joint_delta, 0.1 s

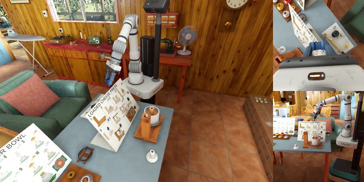R joints -29 1 107 -24 53 -126, 520 171 333, 46 -12 -88, -24 -97 0, 39. Torso joints 440. Base. Camera 980 810 789, -61 -54 -58, -64 77 -4

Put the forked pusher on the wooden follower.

R433498506501502508491 B500500500
